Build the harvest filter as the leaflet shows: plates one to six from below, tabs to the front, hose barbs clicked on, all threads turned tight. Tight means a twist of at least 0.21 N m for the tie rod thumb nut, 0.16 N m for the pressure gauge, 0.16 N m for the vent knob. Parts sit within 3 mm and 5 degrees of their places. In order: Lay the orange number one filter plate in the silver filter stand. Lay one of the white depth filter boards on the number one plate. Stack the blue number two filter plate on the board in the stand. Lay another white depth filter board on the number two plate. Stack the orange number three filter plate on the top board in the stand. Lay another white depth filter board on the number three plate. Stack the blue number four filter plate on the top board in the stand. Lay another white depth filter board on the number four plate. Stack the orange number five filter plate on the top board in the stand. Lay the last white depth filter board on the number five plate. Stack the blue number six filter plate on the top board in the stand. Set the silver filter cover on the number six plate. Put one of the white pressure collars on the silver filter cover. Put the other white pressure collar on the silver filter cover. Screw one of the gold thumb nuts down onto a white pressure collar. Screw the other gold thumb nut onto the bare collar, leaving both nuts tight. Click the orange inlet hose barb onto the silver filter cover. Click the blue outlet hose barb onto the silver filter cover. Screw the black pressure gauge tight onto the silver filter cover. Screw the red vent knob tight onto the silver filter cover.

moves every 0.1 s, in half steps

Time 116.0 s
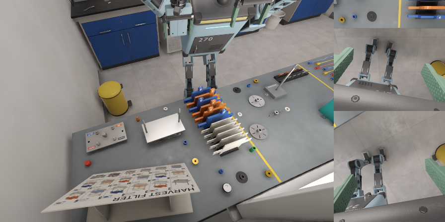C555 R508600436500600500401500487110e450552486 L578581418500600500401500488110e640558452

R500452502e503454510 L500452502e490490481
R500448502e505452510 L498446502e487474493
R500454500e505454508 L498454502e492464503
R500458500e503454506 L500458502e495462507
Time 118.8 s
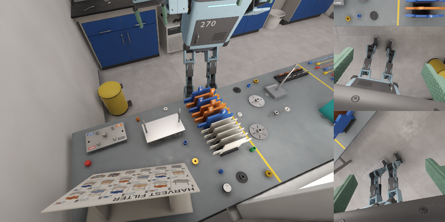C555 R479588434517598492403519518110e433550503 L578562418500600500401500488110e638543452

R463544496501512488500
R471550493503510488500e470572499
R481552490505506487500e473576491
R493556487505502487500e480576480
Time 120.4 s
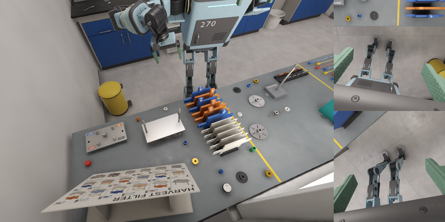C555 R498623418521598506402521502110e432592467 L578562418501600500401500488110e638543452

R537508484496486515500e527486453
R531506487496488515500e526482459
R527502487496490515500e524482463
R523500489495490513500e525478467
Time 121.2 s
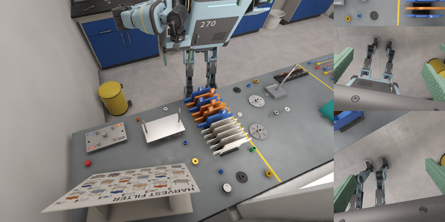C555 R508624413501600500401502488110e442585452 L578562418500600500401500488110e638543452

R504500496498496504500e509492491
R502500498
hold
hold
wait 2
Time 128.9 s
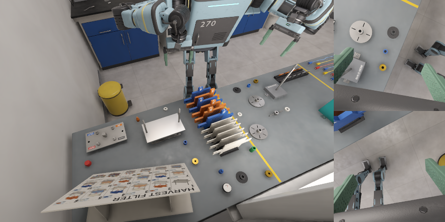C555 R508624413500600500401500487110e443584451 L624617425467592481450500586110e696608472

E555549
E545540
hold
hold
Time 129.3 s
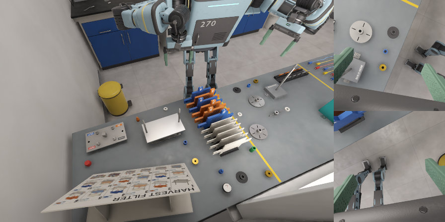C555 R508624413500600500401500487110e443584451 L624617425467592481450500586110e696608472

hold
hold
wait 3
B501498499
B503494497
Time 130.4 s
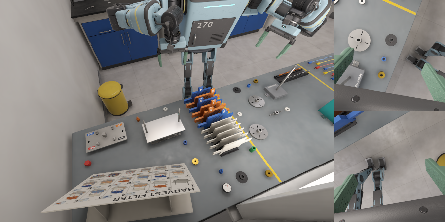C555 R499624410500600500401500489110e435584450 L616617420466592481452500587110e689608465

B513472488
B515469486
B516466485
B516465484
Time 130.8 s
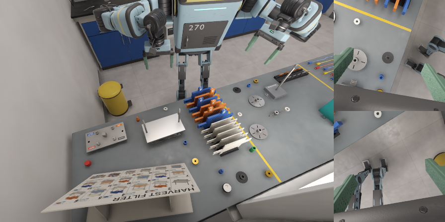C555 R482624405500600500400500493110e419584448 L599617409466592483455500589110e673608452

L498500500 B516464484
B517464484
B517465484
B516466485
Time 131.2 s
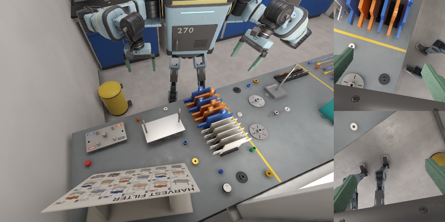C555 R461624400500600500400500498110e400584446 L577617399465592485460500592110e654608438

B515468486
B513471487
B512475489
B510479491
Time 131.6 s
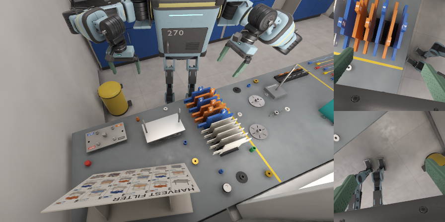C555 R443624397500600500400500502110e385584445 L560617391464592486463500593110e638608427

B508483492
B506487494
B503493497
hold
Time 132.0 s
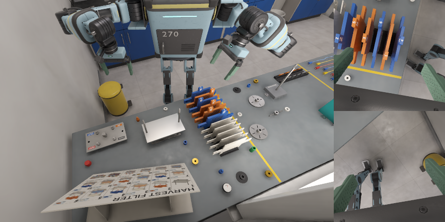C555 R435624396501600500400501504110e378584445 L552617388464592487465500594110e631608422

hold
hold
hold
hold
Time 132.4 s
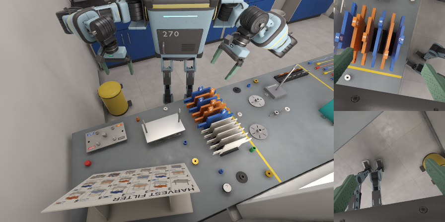C555 R436624396500600500400500504110e378584445 L553617388464592487465500594110e632608422

hold
hold
L500532500500500500460
L496566500500500500460
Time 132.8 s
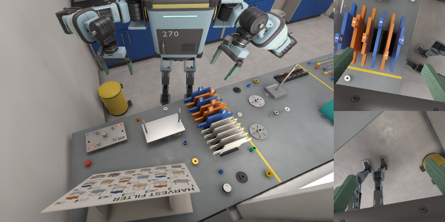C555 R436624396500600500400500504110e378584445 L552620388464592486465500594108e632610423

L496588500500502500460
L496594498500502500460
L496584498500500500460
L498562500500500500460
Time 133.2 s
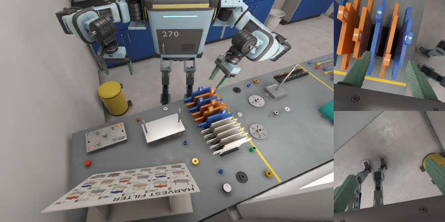C555 R436624396500600500400500504110e378584445 L551639388464592487466500594050e634619429

L498532500500500500472
L500510500
L500502500
hold
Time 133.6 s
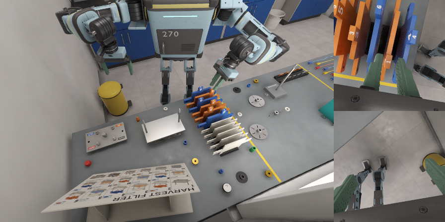C555 R436624396500600500400500504110e378584445 L551643388464592487466500594022e634620430

L500502500
L498514500
L498528500
L500534500
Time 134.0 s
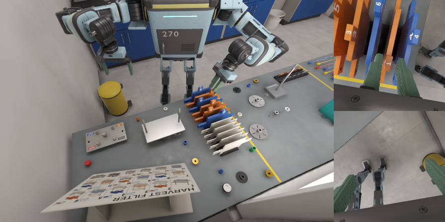C555 R436624396500600500400500504110e378584445 L551647388464592487466500594022e634622431

L500534500
L500520500
hold
L500500500
hold
L500500500500500502478
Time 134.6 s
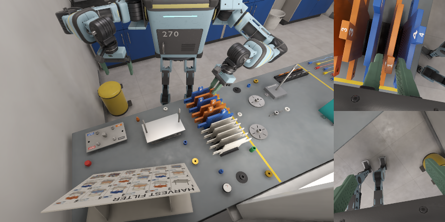C555 R436624396500600500400500504110e378584445 L551651388464592487466500594022e634623433

hold
hold
hold
L500494500
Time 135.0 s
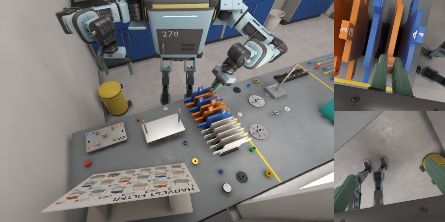C555 R436624396500600500400500504110e378584445 L551651388463592487466499594009e635623433

L500468500
L500438500
L496414498
L492400498
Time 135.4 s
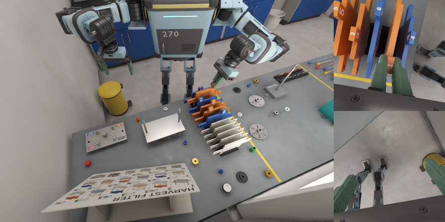C555 R436624396500600500400500504110e378584445 L551639388463592487466500594009e633619429

L490394496498500500500
L486398497494500498500
L474416495484500495500
L464438494472500491500e472448461
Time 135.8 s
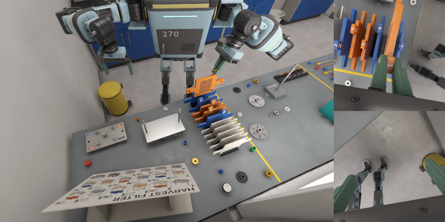C555 R436624396500600500400500504110e378584445 L547618387465592481466506594009e627609419

L462466494467500487500e481448471
L464488494465500487500e477468477
L464498494465500487500e469488475
L462500494465500487500e471480475
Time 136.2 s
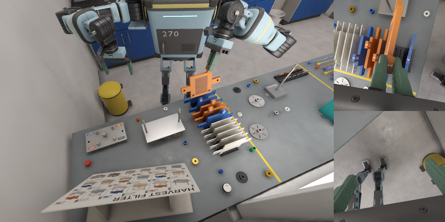C555 R436624396500600500400500504110e378584445 L539613385474587458468534588009e621602413

L462502492466500489500e475470479
L464502492465500487500e467478477
L464504492465500487500e459484476
L464506492465500487500e459472476
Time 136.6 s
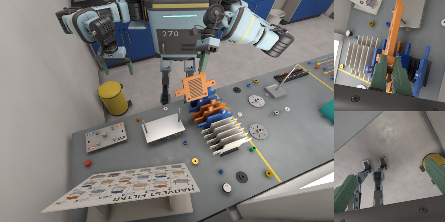C555 R436624396500600500400500504110e378584445 L531614383482574436472559576009e613597408

L464508490467500487500e455476476
L463508488467500487500
L459514484465500487500
L453520480465502487500
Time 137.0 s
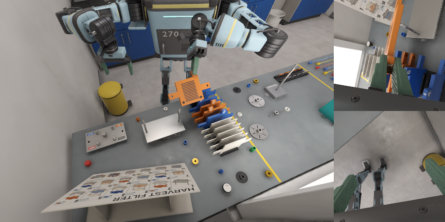C555 R436624396500600500400500504110e378584445 L522617381489557418478579558009e602594402

L447526474465502487500
L441530471465500487500
L434538465465500487500e417512488
L430544461465500487500e416514492
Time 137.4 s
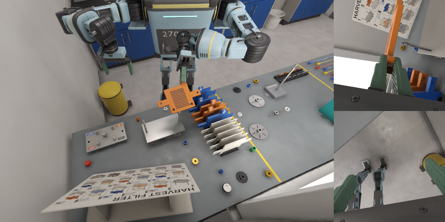C555 R436624396500600500400500504110e378584445 L509624374493534406487593535009e585597399

L430544459465500487500e418530498
L432544459469500487500e422538503
L442540464474500489500
L457528474480500493500
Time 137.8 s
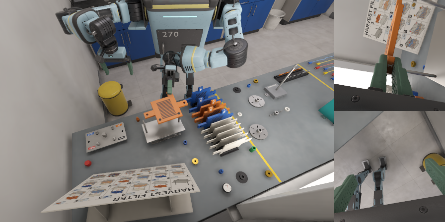C555 R436624396500600500400500504110e378584445 L494633366495511401496599511009e568603399

L477516485490500496500
hold
hold
hold
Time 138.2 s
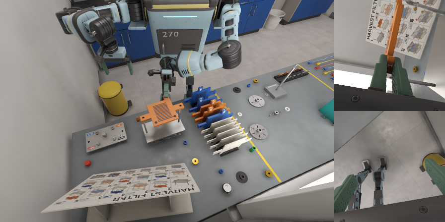C555 R436624396500600500400500504110e378584445 L491635364495507400497600507009e565605400

L498506498498502500500
L494512498
L496516498
L498518500
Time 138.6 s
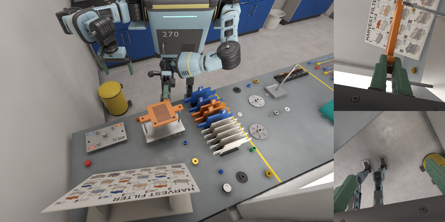C555 R436624396500600500400500504110e378584445 L491637363495506400497600506009e564606400

L500524500
L500530500
L500546500e494522506
L500562500e490530510
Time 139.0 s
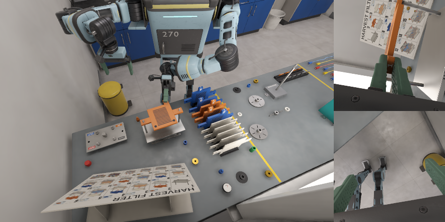C555 R436624396500600500400500504110e378584445 L491645363495506400497600506009e563611402

L500570500e491538514
L500572500e491540516
L500562500e491536514
L502548500e492528510
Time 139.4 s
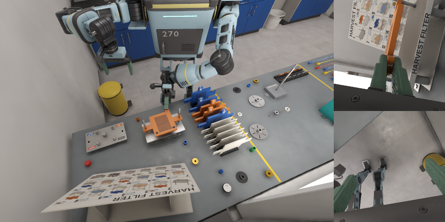C555 R436624396500600500400500504110e378584445 L491660363495506400497600506009e560619405

L500534500
L500524500
L500512500
hold
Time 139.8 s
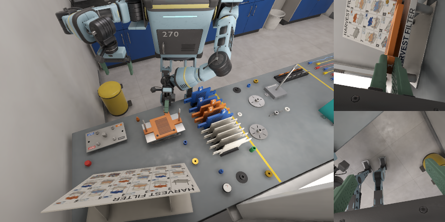C555 R436624396500600500400500504110e378584445 L491665363495506400497600506009e560623406

hold
L500498500500500500510
L500498500500500500506
hold
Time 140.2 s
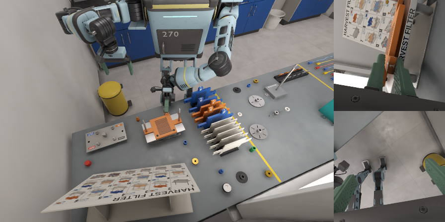C555 R436624396500600500400500504110e378584445 L491665363495506400497600507015e560623406

hold
L500500504
L495500518
L489498532502500500500
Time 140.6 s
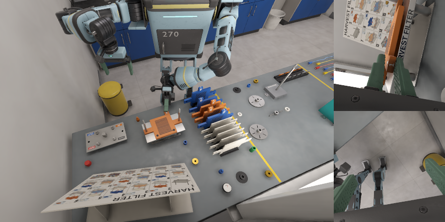C555 R436624396500600500400500504110e378584445 L490665366495507400497600507015e559623407

L497486530508502504500
L511472522516502507500
L526456507524500511500e549462478
L534446497529502513500e563452475
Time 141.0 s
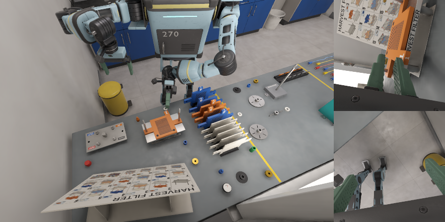C555 R436624396500600500400500504110e378584445 L493658370493521402491597521015e565619404

L536444492531502515500e573454479
L538444492533502515500e575458487
L538442492533502515500e576458491
L538442492531502515500e574458497
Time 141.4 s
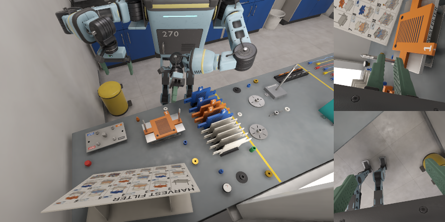C555 R436624396500600500400500504110e378584445 L502645368487543411482588545015e581609401

L540446492531502515500e572462501
L542448488531502515500
L543460486533502515500
L547464482533502515500
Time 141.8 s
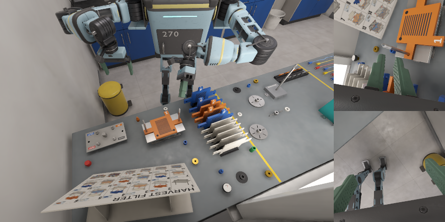C555 R436624396500600500400500504110e378584445 L511635365480562424474572565015e597602402

L553474478533502515500
L557484474531502515500
L561494471531502515500
L563502467533504515500
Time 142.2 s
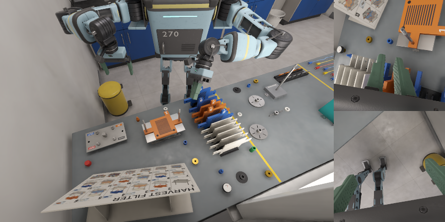C555 R436624396500600500400500504110e378584445 L524632359471576441468551580015e613598407

L567506465533502515500e553490530
L566508463533502515500
L566506463531502515500
L568508463531502515500
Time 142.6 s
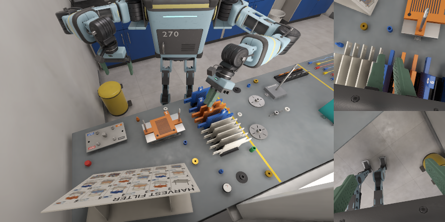C555 R436624396500600500400500504110e378584445 L539633351462584461465526590015e623597414

L569512465533502515500
L565518465531504513500
L553540472524502511500
L537562480518502509500
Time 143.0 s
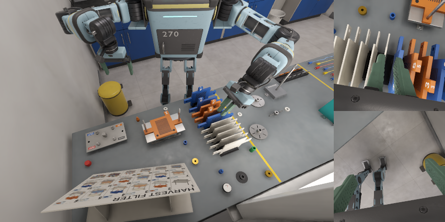C555 R436624396500600500400500504110e378584445 L551640344453586480466503594015e625600415

L522568489510502504500
L506554496504500500500e496516502
L500530500
hold
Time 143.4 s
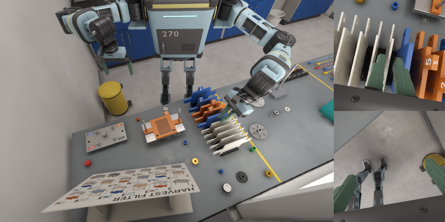C555 R436624396500600500400500504110e378584445 L553649343452586483466499594015e624605415

L500502500
hold
L498502500
L498512502
L498524502500498502500
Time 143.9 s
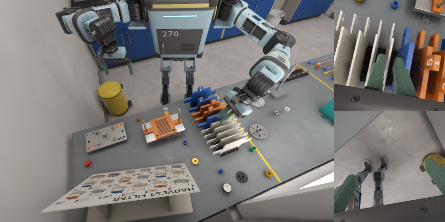C555 R436624396500600500400500504110e378584445 L553651343452586483466500594015e624605415

L500532500
L500530500500500500500
L500518500
hold
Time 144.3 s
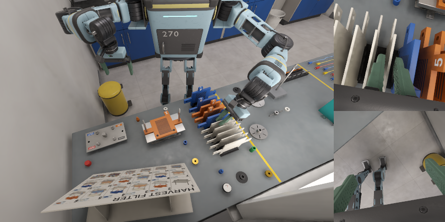C555 R436624396500600500400500504110e378584445 L553656343452586483466499594015e624608416

hold
L500498500500500500485
hold
hold
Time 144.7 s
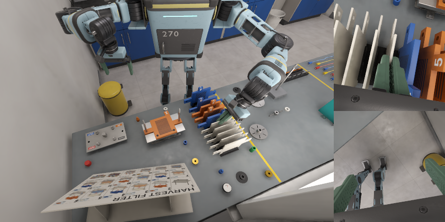C555 R436624396500600500400500504110e378584445 L553656343452586483466499594003e624608416

hold
L500496500
L500470500
L498438500
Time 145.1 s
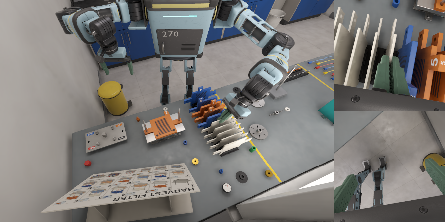C555 R436624396500600500400500504110e378584445 L553652343452586483466500594003e624607416

L496414500
L494404498e500454490
L490398498498500500500e495450488
L484400499496500498500e491454488
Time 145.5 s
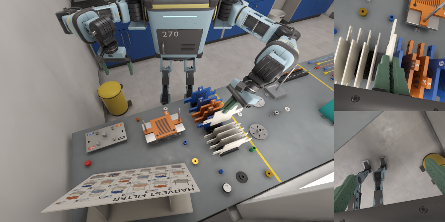C555 R436624396500600500400500504110e378584445 L551630343452586482465501594003e624598414

L472412503486500495500e494460492
L460434510476500491500
L455458514470500489500
L453484514467500487500
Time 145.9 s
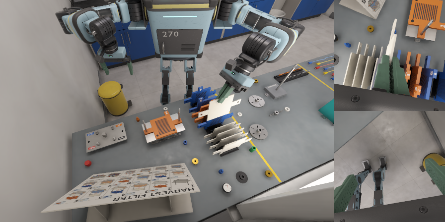C555 R436624396500600500400500504110e378584445 L542618345458584466466521592003e623591413

L455498514465500487500
L455500514465500487500
L455500514465500487500
L453500514465500487500
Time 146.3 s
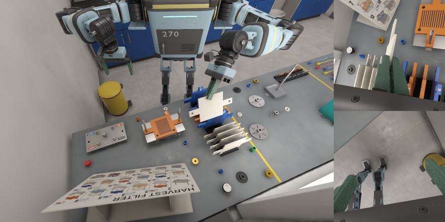C555 R436624396500600500400500504110e378584445 L532618348466575444469548583003e621590411

L455502514467500487500
L455502514467500487500
L454504512465500487500e465502481
L452506510465500485500
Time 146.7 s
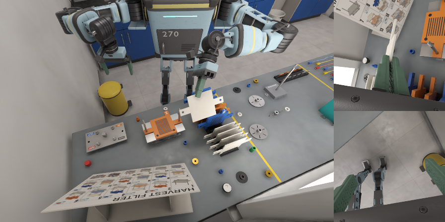C555 R436624396500600500400500504110e378584445 L522618351473561426475570567003e614591408

L446510508465500485500
L438518509465500487500
L432522509465500487500
L426528507465500487500
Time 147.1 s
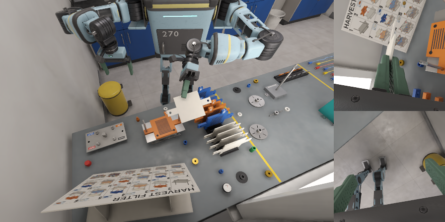C555 R436624396500600500400500504110e378584445 L508623353478542412483587546003e600596402

L418534504465500487500e405528480
L412538504467500487500e395528485
L412540502469500487500e396532495
L416540502470500489500e400534502
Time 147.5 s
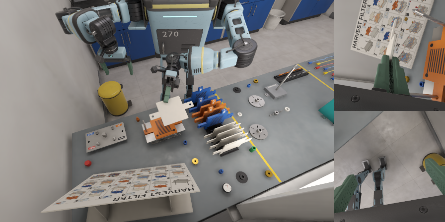C555 R436624396500600500400500504110e378584445 L489631354481521404491597523003e578603399

L432532501474500491500
L450528502482502493500
L472512501490502496500
L492504500498500498500
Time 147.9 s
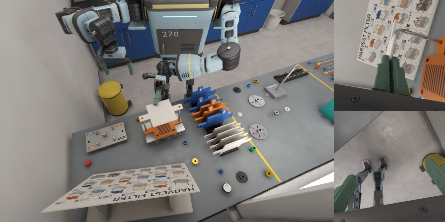C555 R436624396500600500400500504110e378584445 L480636355481510402495599511003e564608401

hold
hold
L502506498502500500500
L502512496
